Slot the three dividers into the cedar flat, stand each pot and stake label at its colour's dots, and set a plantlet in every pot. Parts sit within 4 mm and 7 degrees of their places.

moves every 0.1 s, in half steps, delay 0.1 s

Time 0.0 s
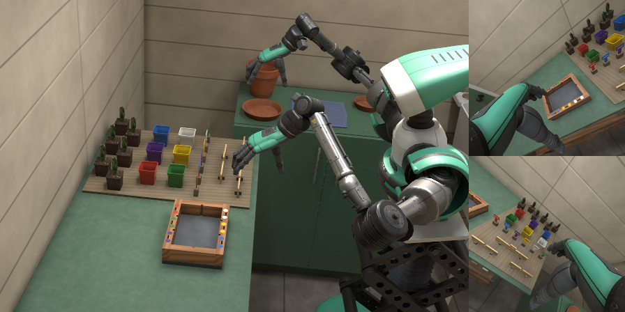C531 R542701696499600500400500503096t515488623i521606624m504606625r487607622l472604602e617701745 L531711580500600500600500498096t515512623i521394624m504394625r487393622l472396602e597705517

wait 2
Ri501500500r500489501l500498501
Ri502500500m501500500r500458494l502476507
Rm502500500r502436467l506446496
Rm502500500r503449447l507439468
Ri501500500r502476456l504462454
Rl502488463
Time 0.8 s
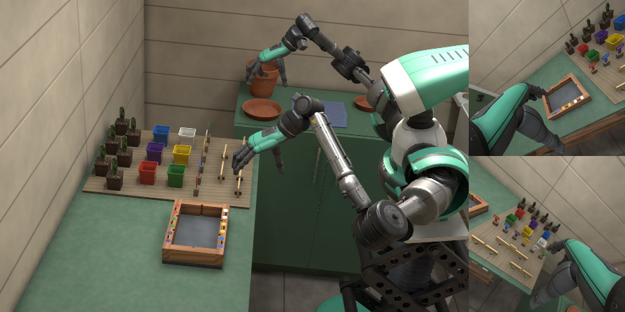C531 R542701696499600500400499503096t515488623i523606624m506606625r489543591l477550598e617701745 L531711580500600500600500498096t515512623i521394624m504394625r487393622l472396602e597705517

Rl500500483
Rr500501495l501500494
Rr500501496 B502504500
B508513499
B517525498
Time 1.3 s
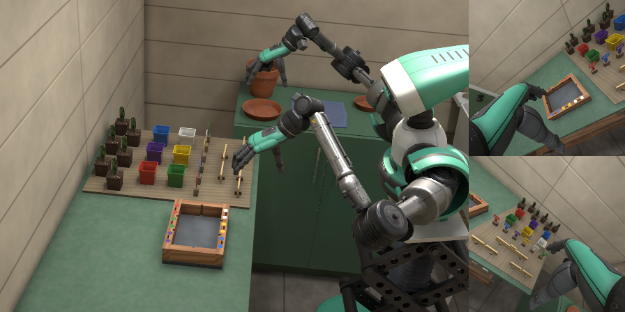C531 R542701696499600500400499503096t515488623i524605624m506606625r490540567l479539560e616701745 L531711580500600500600500498096t515512623i521394624m504394625r487393622l472396602e596705517

B524536498
B529545497
B532549497
R501498498 B532548497
B529544497
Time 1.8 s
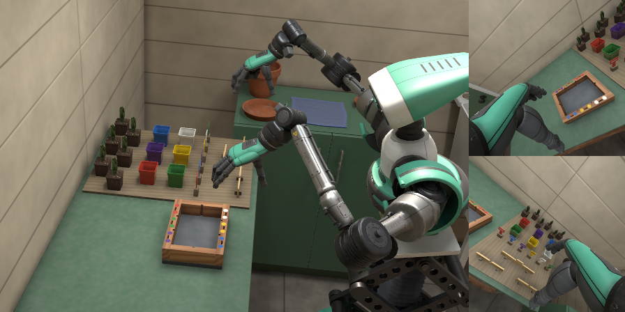C531 R529701677500600500400500504096t515488623i524605624m506606625r490540567l479539559e604701726 L516711561500600500600500497096t515512623i521394624m504394625r487393622l472396602e582705498

B524537497
B517527498
B510515499
hold
hold
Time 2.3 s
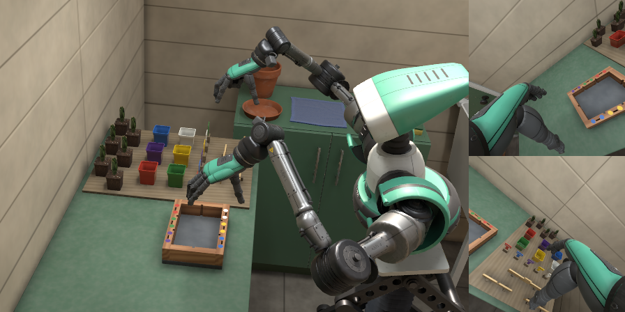C531 R517701661500600500400500505096t515488623i524605624m506606625r490540567l479539559e593701710 L504712545501600501600499496096t515512623i521394624m504394625r487393622l472396602e569705482

hold
hold
hold
hold
hold
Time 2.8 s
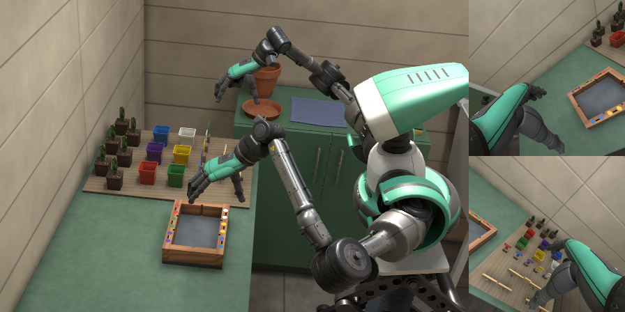C531 R517701662500600500400500505096t515488623i524605624m506606625r490540567l479539559e593701710 L504711546500600500600500496096t515512623i521394624m504394625r487393622l472396602e569705482

hold
L502498501
hold
R501500498
R502502494496500499500 L500500500
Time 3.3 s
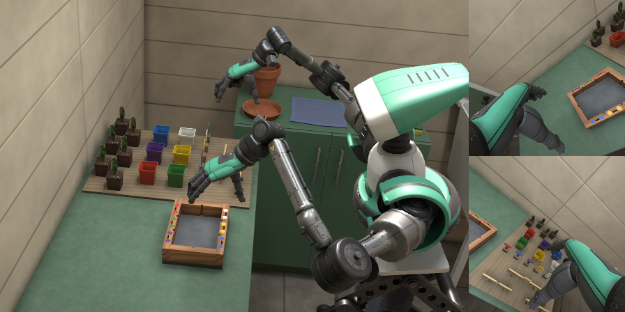C531 R517701662499600500400499505096t515488623i524605624m506606625r490540567l479539559e593701710 L504711546500600500600500496096t515512623i521394624m504394625r487393622l472396602e569705482

R503508488488502497500
R503514480481504495500
R505518472475506493500
R508520463468508489500e511502507
R512522456459512485500
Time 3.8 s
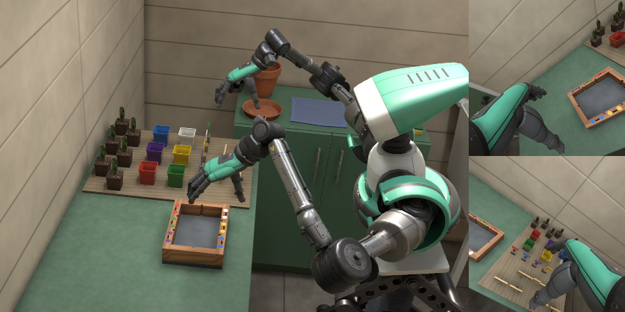C531 R518704657503599487400503507096t515488623i524605624m506606625r490540567l479539559e593702710 L504711546500600500600500496096t515512623i521394624m504394625r487393622l472396602e569705482

R516520448451516481500
R520520443444518476500e520514512
R523514440438522471500e525512513
R523504438431528463500e520512510
R524494436425532455500e522514510
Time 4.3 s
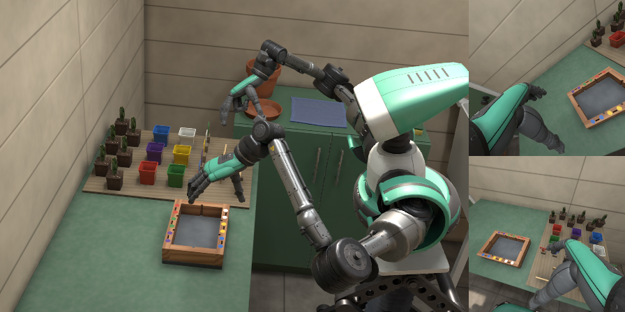C531 R523709641514580442405528515096t515488623i524605624m506606625r490540567l479539559e598705712 L504711546500600500600500496096t515512623i521394624m504394625r487393622l472396602e569705482

R521482437420536445500e524514511
R516466442415538438500e526514511
R505450452409542430500e523512508
R494432461405544422500e523510508
R480418476399542414500e521508508
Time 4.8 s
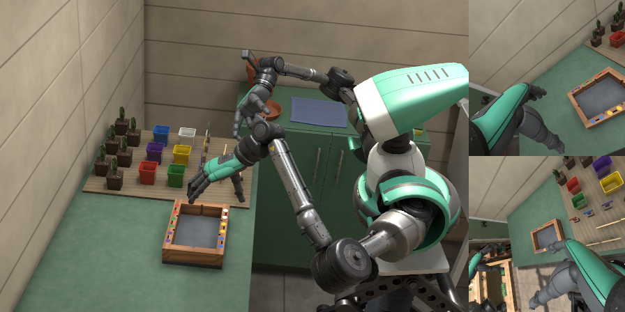C531 R527699623510509401437578501096t515488623i524605624m506606625r490540567l479539559e603708715 L504711546500600500600500496096t515512623i521394624m504394625r487393622l472396602e569705482

R465410492396542411500
R452412510394540409500
R445422526396536411500
R439438539398532412500
R439458550400530412500
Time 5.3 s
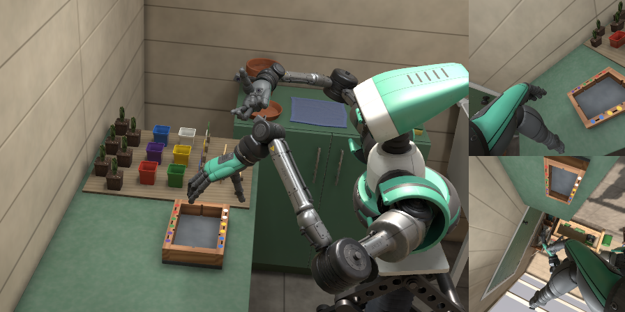C531 R514674624451438438494573432096t515488623i524605624m506606625r490540567l479539559e607710716 L504711546500600500600500496096t515512623i521394624m504394625r487393622l472396602e569705482

R442482555401528415500
R447506556403528415500
R454532554405526416500
R463552552409528417500
R475572547412530420500
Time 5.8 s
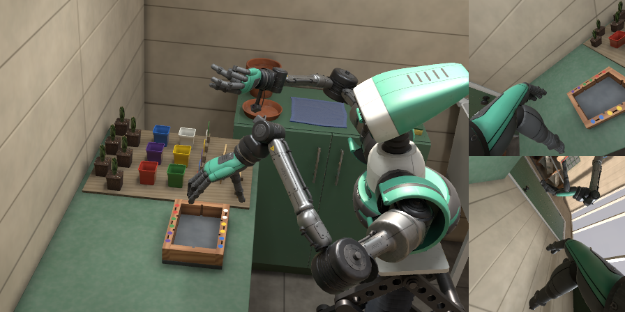C531 R498673641403475505498488401096t515488623i524605624m506606625r490540567l479539559e606710716 L504711546500600500600500496096t515512623i521394624m504394625r487393622l472396602e569705482

R489584539417532424500
R504590530425532426500e496498499
R518594524430534429500e500492500
R530592519437536433500
R540588513447538438500
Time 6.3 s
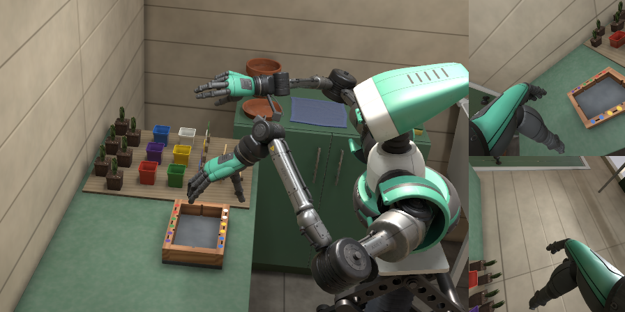C531 R496699652418554521446441439096t515488623i524605624m506606625r490540567l479539559e606710716 L504711546500600500600500496096t515512623i521394624m504394625r487393622l472396602e569705482

R545582508456536442500
R548572507462536448500
R550562505469534452500
R551552504476530458500
R547544502483526464500
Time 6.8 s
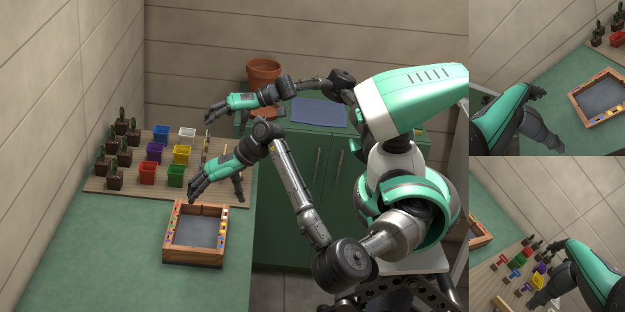C531 R510722654461592509408463486096t515488623i524605624m506606625r490540567l479539559e605710715 L504711546500600500600500496096t515512623i521394624m504394625r487393622l472396602e569705482

R541534503488524470500
R534526503490518476500
R526518503493514481500
R518512503495510488500
R508504500500504494500
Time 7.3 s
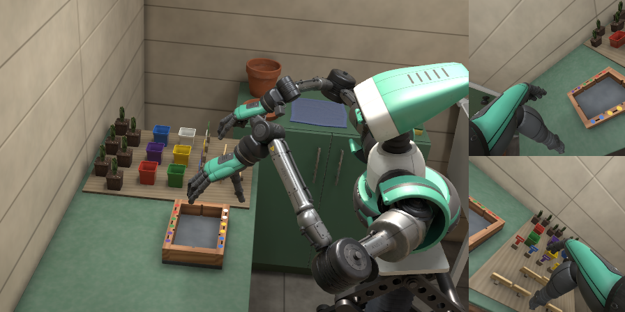C531 R521732654487599502401487509096t515488623i524605624m506606625r490540567l479539559e604710715 L504711546500600500600500496096t515512623i521394624m504394625r487393622l472396602e569705482

hold
R501498498500500500500
hold
hold
R502528501t500504501i500493501m500496500 L488510492509504498500
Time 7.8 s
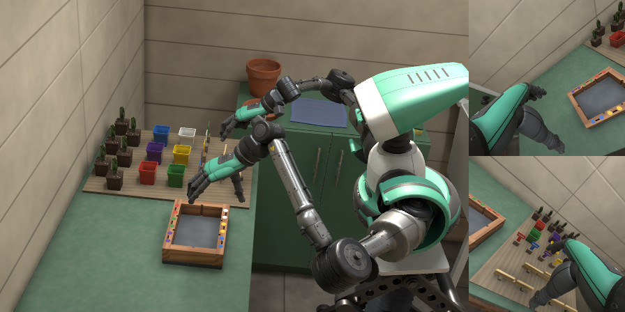C531 R523732654490599501401490511096t515488623i524605624m506606625r490540567l479539559e604710715 L504711546500600500600500496096t515512623i521394624m504394625r487393622l472396602e569705482

R502558501t500510501i500487501m500490500 L473522484520510495500
R500582500t500511501i500486501m500488500 L463530477529514493500
R498592499t500513500i500489500m500488500 L457530474533514494500
R502584499t500512500i500489500m500488500 L455532475535514493500
R502564501t500513500i500489500m500488500 L455532475535516493500
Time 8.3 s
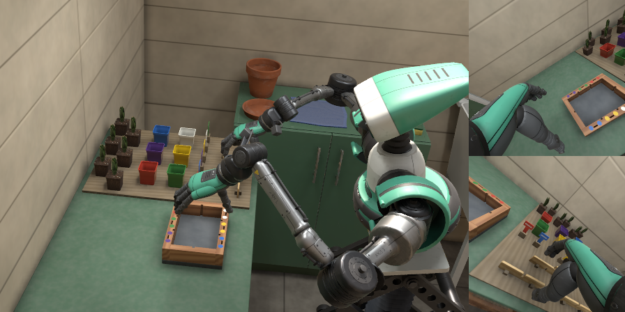C531 R523751654490599501401490511073t515502624i524589626m506592625r490540567l479539559e607714716 L496718542507597521599497485096t515512623i521394624m504394625r487393622l472396602e572710478

R502534501t500513500i500489500m500488500 L455534475535516493500
Rt500512500i500488500m500488500 L455538473535516493500
R500500500t500510500i500488500m500488500 L455544475533516492500
Rt500509500i500494500m500489500 L453550475533514494500
Rt500508500i500495500m500495500 L452562477535514495500
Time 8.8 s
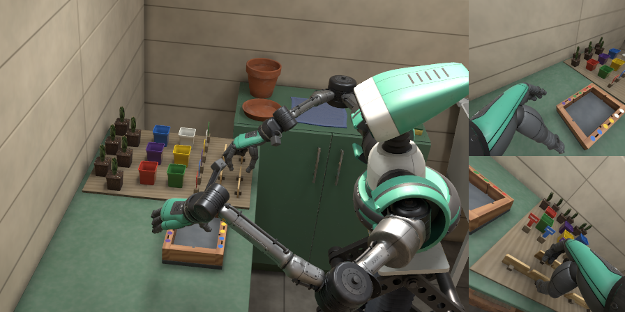C531 R523757654489599501401489511037t515520624i524570626m506573625r490540567l479539559e608715716 L484728536519585549595496469096t515512623i521394624m504394625r487393622l472396602e572718479

Rt500503500m500496500 L456572478533514492500
Ri500499500m500499500 L469574485522510494500
Rt500504499i500497499m500496499r500500499 L482564491513506497500
Rt500502500i500500499m500499500 L493538496
Rt500504499i500498499m500498499
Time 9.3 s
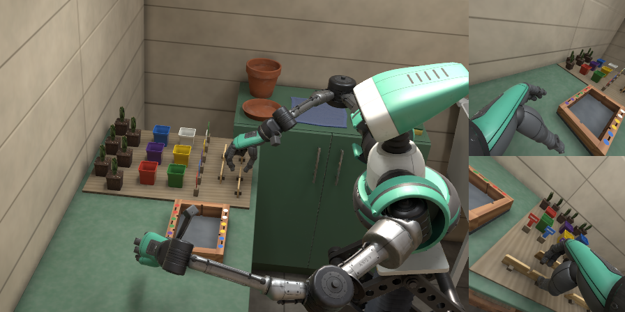C531 R523757654490599501401489511025t515526624i524566625m506567625r490540566l479539559e608715716 L476745533529572564591499459096t515512623i521394624m504394625r487393622l472396602e566727487

Rt500499500i500501500m500501500 L502498501
hold
R500502500t500500501i500500501m500498501
R502512501t500503501i500497501m500496501
R503522503t500504500i500496500m500495500
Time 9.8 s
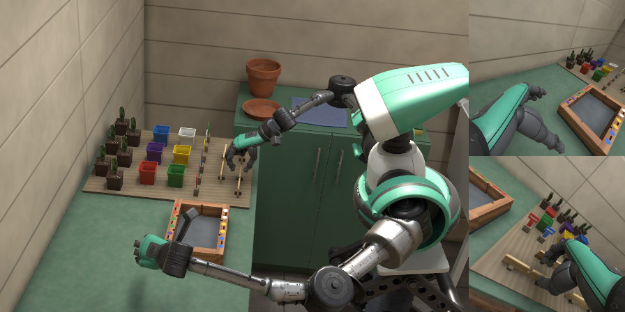C531 R523758654489599501401489511024t515527624i524567625m506566625r490540566l479539559e608715716 L476746533528572563591500459096t515512623i521394624m504394625r487393622l472396602e566728487

R503528503500502500500t500506500i500494500m500494500
R501528502t500505500i500494500m500494500
R502522501t500504500i500495500m500495500
R500514500t500505500i500494500m500494500
Rt500505500i500494500m500494500
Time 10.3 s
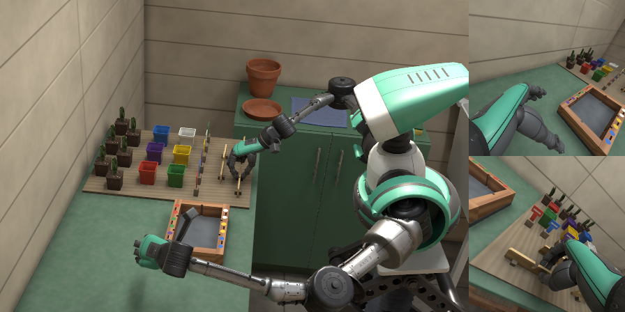C531 R523765654490599501401490512008t515534625i524558626m506557626r490540566l479539559e609717716 L476746533528572563591500459096t515512623i521394624m504394625r487393622l472396602e566728487

Rt500505500i500494500m500494500
R502500501t500502499i500498499m500499499
Rt500506498i499498499m500498498r500500499
Rt501510496i499497498m500496497r500500497l500500498
R500496500t501512496i499496498m500495497l501500497
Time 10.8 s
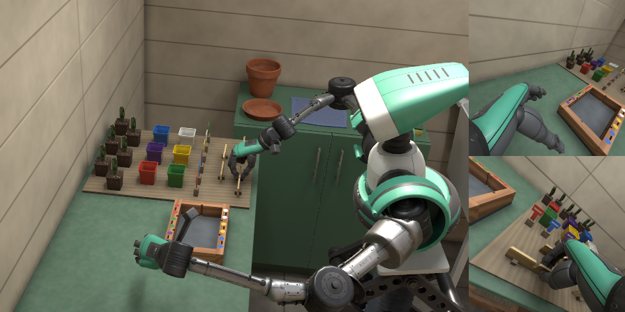C531 R523765654490599501401489512002t515537624i524554625m506554625r490540566l479539559e609717716 L476746533528572563591500459096t515512623i521394624m504394625r487393622l472396602e566728487

R500474500r500500497
R497454495500496500500i499495498m499494497r500500497l501501497e494482498
R488452474500484500500 Le501494496
R478462451498472499500r500500497l500500498
R472472436499466498500r500501497l500500498
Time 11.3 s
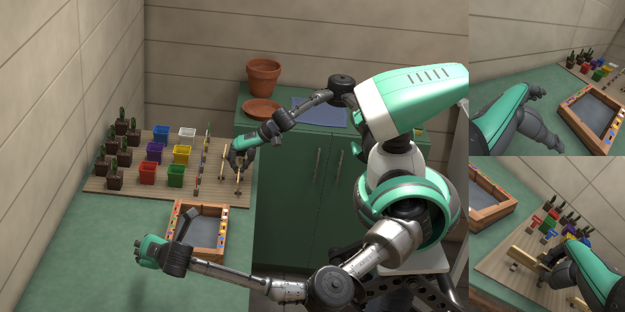C531 R522757651490599501401490504001t515538624i524554625m506553625r490540561l479540555e607715716 L476746533528572563591500459096t515512623i521394624m504394625r487393622l472396602e566728487

R470478434499464498500
R470482434498462499500
R472484434498462499500m500495498r500501498l500501498
R472486434498462499500
R470486434498462499500
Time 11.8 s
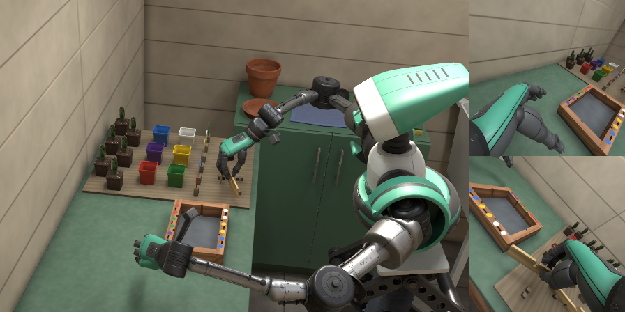C531 R514752633492600497405492470001t515538624i524554625m506553625r490541558l479540552e593715711 L476746533528572563591500459096t515512623i521394624m504394625r487393622l472396602e566727486

R470486434498464499500r500501499l500501499
R470488434498464501500
R470490434498462501500e450498462
R472490434498462499500r499501499l500501500
R472490434498464499500
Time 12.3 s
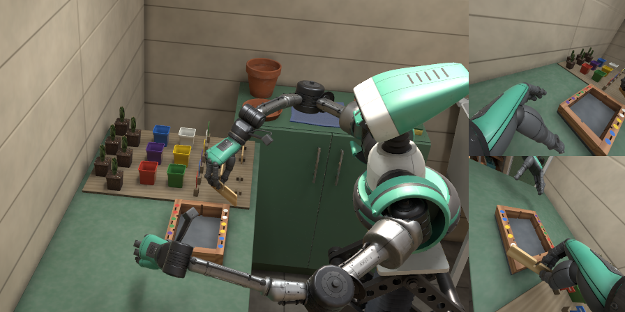C531 R505748615495600493421491439001t515538624i524553625m506553625r490542556l478541551e578715702 L476746533528572563591500459096t515512623i521394624m504394625r487393622l472396602e566727486

R470492434498464499500
R470492434498462499500
R470492434498462499500
R470494434498462499500
R470496434498464499500
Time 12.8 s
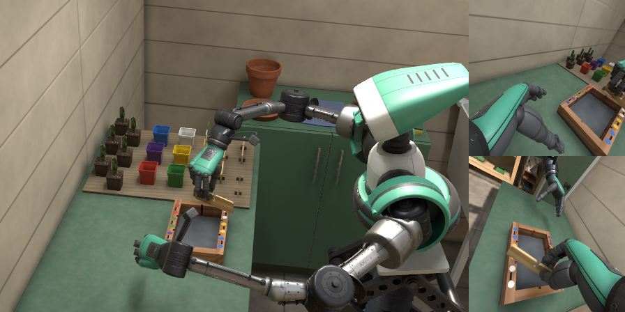C531 R497746597499600491447492416001t515538624i524553625m506553625r490543556l478542551e564717686 L476746533528572563591500459096t515512623i521394624m504394625r487393622l472396602e566727486

R470496434498464499500e462498419
R470496434500462500500
R470498434499462502500
R472506436498466501500
R478520451498474499500
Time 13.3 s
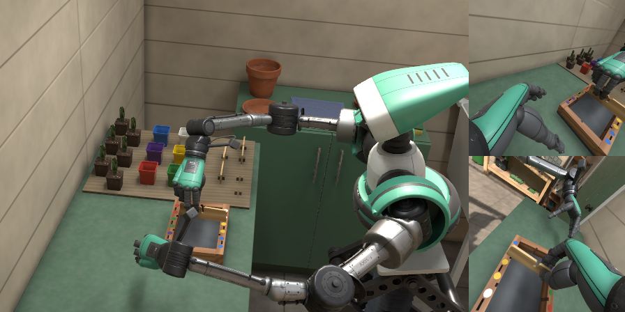C531 R489746579503599490479491403001t515538624i524553625m506553625r490543556l478542551e554717662 L476746533528572563591500459096t515512623i521394624m504394625r487393622l472396602e566727486

R488530470500482500500
R495522488
hold
hold
hold
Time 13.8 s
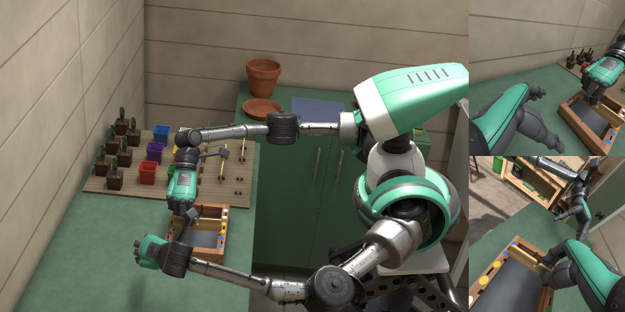C531 R487751573505599490490491401001t515538624i524553625m506553625r490543556l478542551e552717648 L476746533528572563591500459096t515512623i521394624m504394625r487393622l472396602e566727486

hold
hold
R498498499
hold
hold
hold
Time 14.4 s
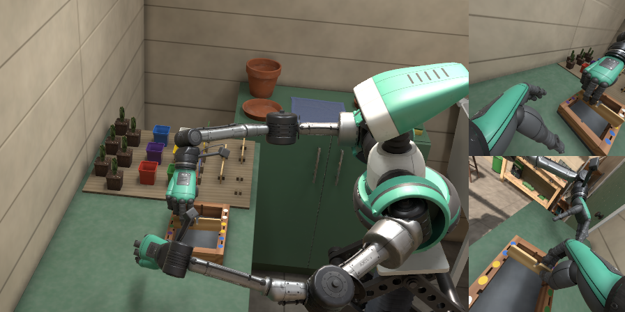C531 R486751573505599490490491401001t515538624i524553625m506553625r490543556l478542551e552717648 L476746533528572563591500459096t515512623i521394624m504394625r487393622l472396602e566727486

R499506504500496500500
R498512508500494500500
R500510506
hold
hold
R500498500
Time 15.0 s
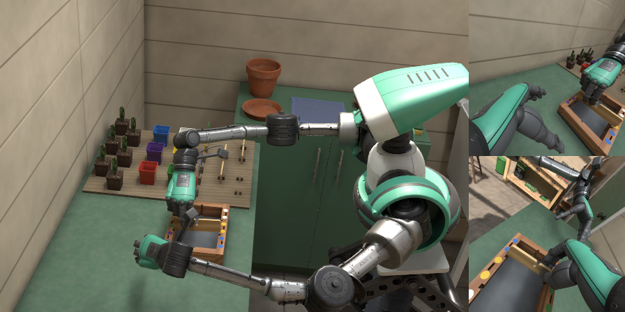C531 R486753574505599490492491401001t515538624i524553625m506553625r490543556l478542551e552718647 L476746533528572563591500459096t515512623i521394624m504394625r487393622l472396602e566727486

hold
hold
R499500502
R499502502
R500508500
R500512500
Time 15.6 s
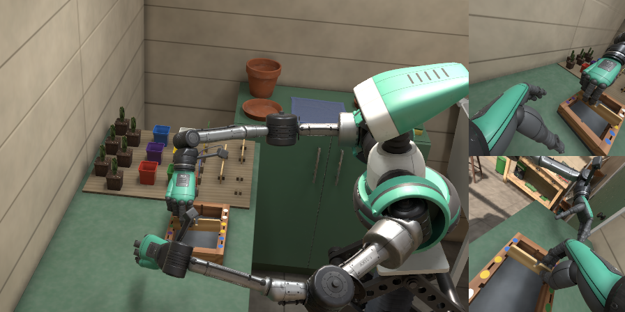C531 R486753574505599490492491401001t515538624i524553625m506553625r490543556l478542551e552718647 L476746533528572563591500459096t515512623i521394624m504394625r487393622l472396602e566727486

R500516500
R498514501
R498508501
R500502500
hold
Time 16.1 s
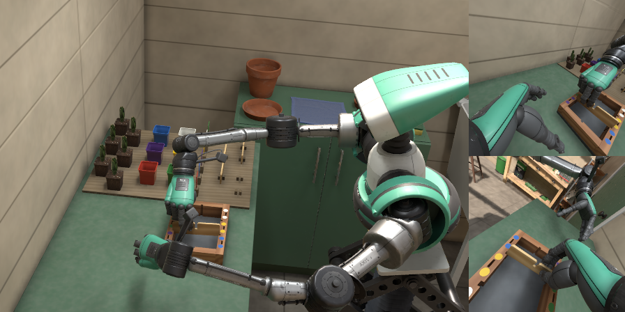C531 R486756574505599490492491401001t516538624i524554625m506553625r490543556l478542551e552720647 L476746533528572563591500459096t515512623i521394624m504394625r487393622l472396602e566727486

hold
R502500501500498506500t500511496i499496499
R504502501501498511500
R502514501
R500528500501500502500
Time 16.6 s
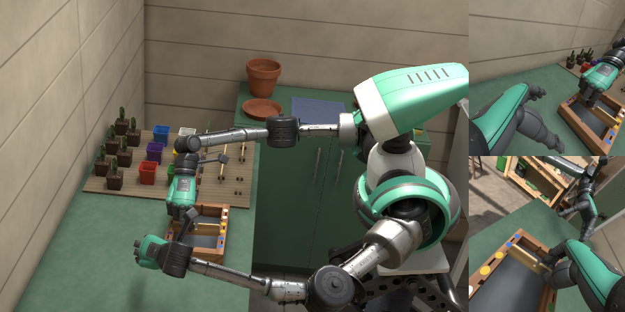C531 R486757574501600491493491401001t516538624i524554625m506554625r490543556l478542551e552720649 L476746533528572563591500459096t515512623i521394624m504394625r487393622l472396602e566727486

R500536500
R500536500e501510502
R500522500
hold
R500502500
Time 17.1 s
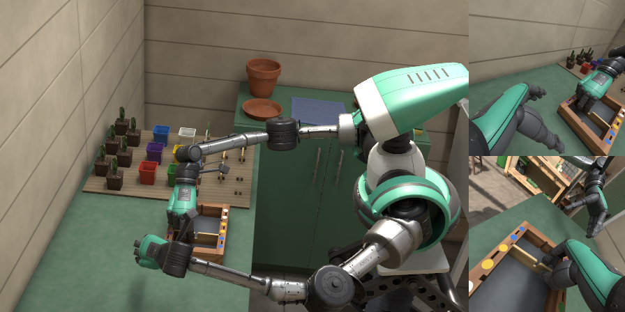C531 R486764574500600492493492401001t516538624i524554625m506554625r490543556l478542551e552723650 L476746533528572563591500459096t515512623i521394624m504394625r487393622l472396602e566727486

hold
Rt500508498i499496499m500496498
Rt500503499i500499499m500499499
R500500500t500499500i500501500m500501500
Rt500499500i500502500m500501500
Rt500498500i500502500m500502500
Rt500498500i500503500m500503500
R500494500t500494500i500507500m500507500r500499501l500499501
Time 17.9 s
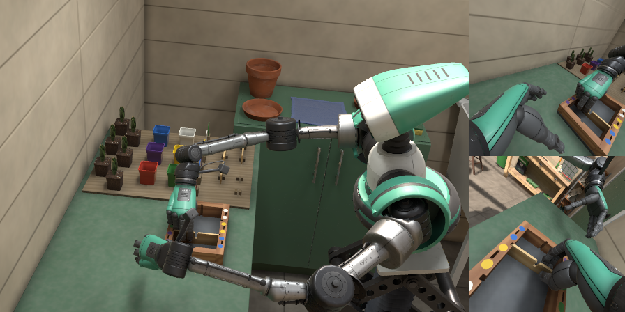C531 R486764574500600492493492401005t516536624i524556625m506556625r490543556l478542551e552723650 L476746533528572563591500459096t515512623i521394624m504394625r487393622l472396602e566727487

R500474500t500490500i500511500m500511500r500499502l500500503
R503452505500502500500t500492500r500498506l500499504
R511448530500510500500r500499504l501498506
R519458561500522500500r501497504
R528474588500530500500r501498503l501499502e527498621
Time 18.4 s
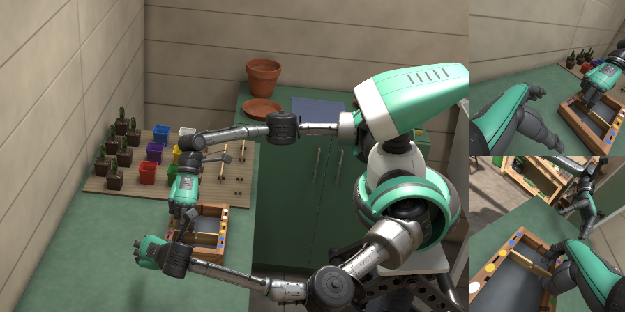C531 R487755578499600492488492401025t516527624i524567625m506567625r490541561l478540556e553720654 L476746533528572564591500459096t515512623i521394624m504394625r487393622l472396602e566727487

R534484603498536499500r500499503l500500502e541496631
R537490608498538499500l500500502
R536492609500538500500
R535492609501538498500r500501501
R535494609499540498500r500501501
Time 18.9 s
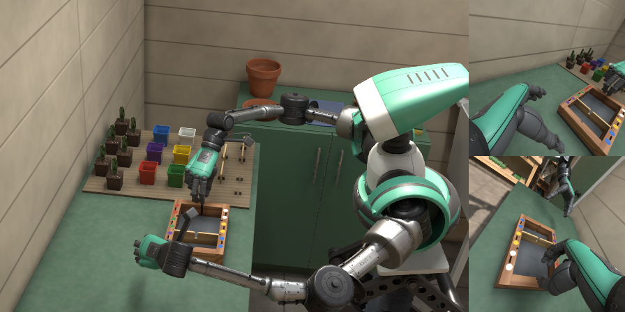C531 R497751609495600492453491412026t516526624i524567625m506567625r490539565l478540559e569720692 L476746533528572563591500459096t515512623i521394624m504394625r487393622l472396602e566727486

R535496609500540500500r500501501e579486582
R535496609500538500500e584484573
R533496606501538498500r500500501e585486562
R533500606501538498500e585488552
R533500608500538500500
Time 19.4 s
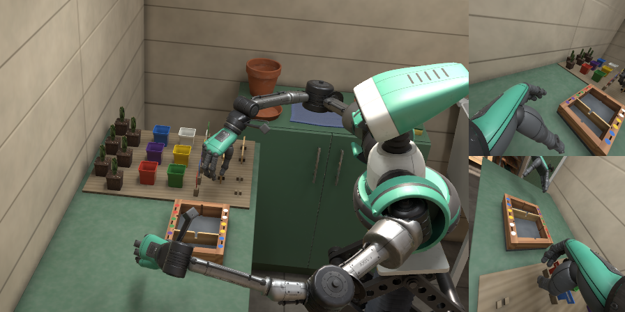C531 R506750635493600494427490433026t516526624i524567625m506567625r490540566l478540559e587717708 L476746533528572563591500459096t515512623i521394624m504394625r487393622l472396602e566727486

R533498608500538500500
R535500609501538498500
R535502609501540498500
R533502606500540500500
R533502606502538501500
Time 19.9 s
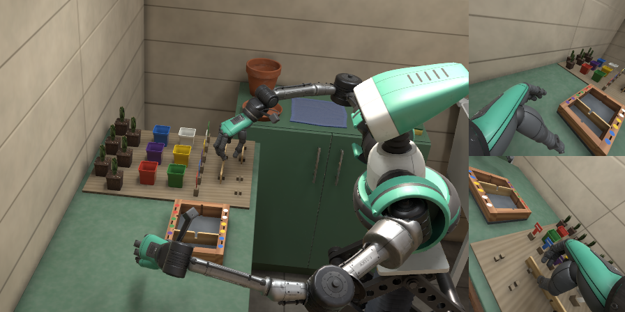C531 R515751665490599496407490464026t516526624i524567625m506567625r490540566l478540559e612714717 L476746533528572563591500459096t515512623i521394624m504394625r487393622l472396602e566727486

R533504608501538498500
R533506608501538498500
R533510606500538500500
R532514602502538501500e560492494
R527520582502530501500
